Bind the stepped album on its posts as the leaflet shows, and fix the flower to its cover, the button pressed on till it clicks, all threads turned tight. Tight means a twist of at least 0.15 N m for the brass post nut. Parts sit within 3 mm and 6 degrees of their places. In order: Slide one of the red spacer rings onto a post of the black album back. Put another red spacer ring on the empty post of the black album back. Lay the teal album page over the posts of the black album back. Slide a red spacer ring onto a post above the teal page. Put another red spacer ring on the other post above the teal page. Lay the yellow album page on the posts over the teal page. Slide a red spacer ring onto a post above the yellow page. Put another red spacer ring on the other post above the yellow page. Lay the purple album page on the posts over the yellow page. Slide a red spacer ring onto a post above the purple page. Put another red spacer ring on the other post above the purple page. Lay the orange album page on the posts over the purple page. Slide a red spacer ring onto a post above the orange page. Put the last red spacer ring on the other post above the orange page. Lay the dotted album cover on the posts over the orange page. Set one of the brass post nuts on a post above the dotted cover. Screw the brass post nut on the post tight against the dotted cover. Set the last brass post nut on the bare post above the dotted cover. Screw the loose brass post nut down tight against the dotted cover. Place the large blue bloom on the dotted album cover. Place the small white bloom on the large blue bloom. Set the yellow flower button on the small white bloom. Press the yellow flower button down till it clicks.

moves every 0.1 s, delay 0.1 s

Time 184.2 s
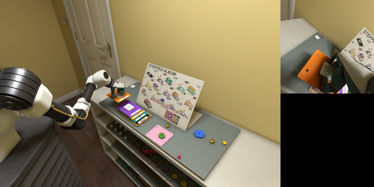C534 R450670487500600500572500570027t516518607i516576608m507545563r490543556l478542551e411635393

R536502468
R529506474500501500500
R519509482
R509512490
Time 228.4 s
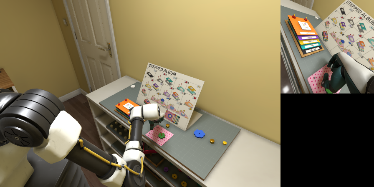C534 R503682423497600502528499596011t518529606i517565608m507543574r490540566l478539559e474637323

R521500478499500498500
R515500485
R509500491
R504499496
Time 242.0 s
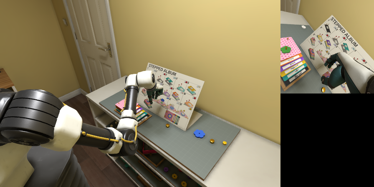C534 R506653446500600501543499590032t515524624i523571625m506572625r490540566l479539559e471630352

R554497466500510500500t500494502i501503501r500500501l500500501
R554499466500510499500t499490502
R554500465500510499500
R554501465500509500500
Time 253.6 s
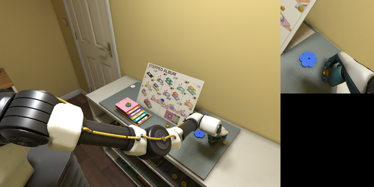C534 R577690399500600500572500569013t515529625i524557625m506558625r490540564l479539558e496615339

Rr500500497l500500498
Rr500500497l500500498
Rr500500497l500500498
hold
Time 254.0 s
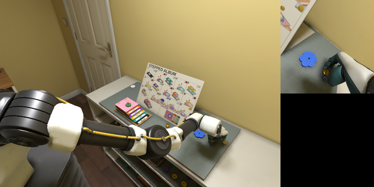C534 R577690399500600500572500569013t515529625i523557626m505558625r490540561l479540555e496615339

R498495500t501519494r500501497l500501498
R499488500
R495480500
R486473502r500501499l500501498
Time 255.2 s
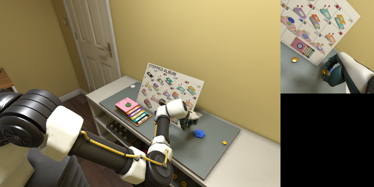C534 R540673412501600500572499569012t514530624i523557625m505558625r490542556l478541551e494622318

R442489519
R446489518
R451490515499501501500
R460491512
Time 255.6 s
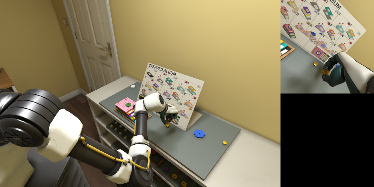C534 R517669420501600501572499569012t514530624i523557625m505558625r490542556l478541551e480633325

R469492510500500500500
R478493507
R487495504
R494497501
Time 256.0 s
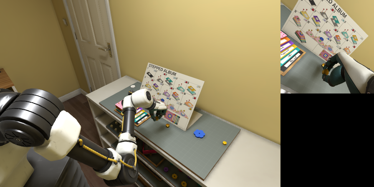C534 R506666425501600500573499569012t514530624i523557625m505558625r490542556l478541551e469639332

hold
hold
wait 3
R501499500
hold
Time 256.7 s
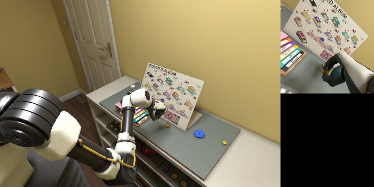C534 R505666425500600500573500569012t514530624i523557625m505558625r490542556l478541551e467639333

R500499500
hold
hold
B502502500
B507507500
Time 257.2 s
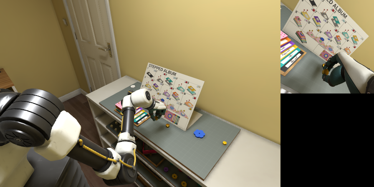C534 R506666425500600500573500569012t514530624i523557625m505558625r490542556l478541551e468639333

B515513500
B523521500
B531528500
B537533500
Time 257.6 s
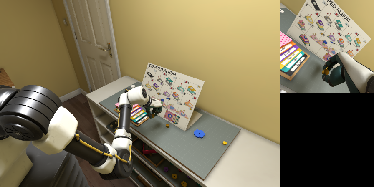C534 R499666435500600500573500569012t514530624i523557625m505558625r490542556l478541551e460639343

B541537500
B544540500
B546542500
B547543500
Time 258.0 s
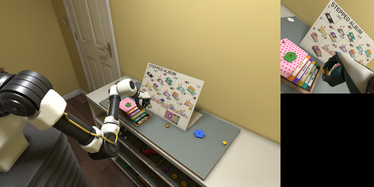C534 R485666453501600500573500569012t514530624i523557625m505558625r490542556l478541551e449639358

B547543500
B544540500
B541537500
B536532500
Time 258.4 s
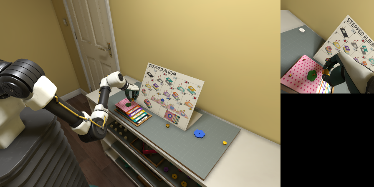C534 R469666475501600500573500569012t514530624i523557625m505558625r490542556l478541551e434639380

R500498498 B529526500
Rt501517495m500492496r500501500 B523521500
B516514500
B507507500
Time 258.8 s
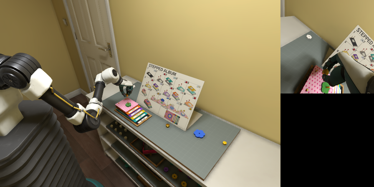C534 R460667488501600500573500569012t514530624i523557625m505558625r490542556l478541551e424639394

hold
hold
hold
hold
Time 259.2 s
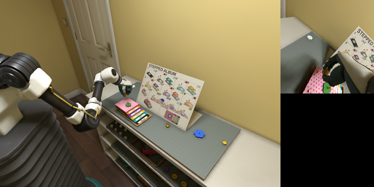C534 R460666489500600500573500569012t514530624i523557625m506558625r490543556l478541551e422639396

hold
hold
hold
hold
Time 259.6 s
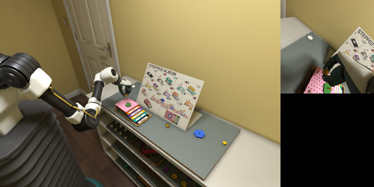C534 R459666489500600500573500569012t514530624i523557625m506558625r490543556l478541551e421639397

hold
hold
R497502502
R496506504
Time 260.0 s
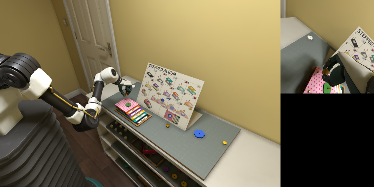C534 R460666489500600500573500569012t514530624i523557625m506558625r490543556l478541551e421639397

R495510505
R496511505
R496510504
R498507502
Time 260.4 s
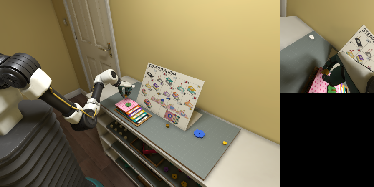C534 R458672492500600500573500569012t514530624i523557625m506558625r490543556l478541551e418640399

Rt503517495i498490496
hold
hold
R498500499
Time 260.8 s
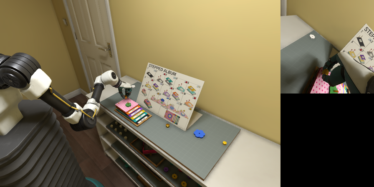C534 R458673492500600500573500569012t514530624i523557625m506558625r490543556l478541551e417640399

R499502499
R499504500
R499504500
R499504500
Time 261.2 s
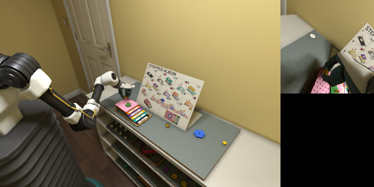C534 R458674492500600500573500569012t514530624i523557625m506558625r490543556l478541551e417640399

R499504499
R499503499
hold
hold
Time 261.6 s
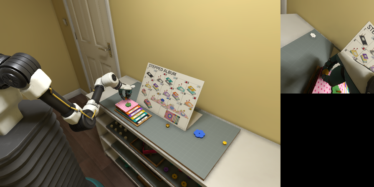C534 R458676492501600500573499569012t514530624i523556625m506558625r490543556l478541551e416641399

R499499499500502500500t502519494m500492496
R499499498500507501500
R499500498500525501500
R499500498499543500500
R498500499499553500500
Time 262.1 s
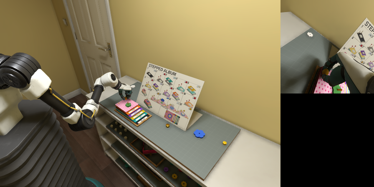C534 R458676492500600501587500549012t514530624i523557625m506558625r490543556l478541551e411641405

R498501500499555500500
R498501500500556500500
R498501500500555500500
R498501500499556500500
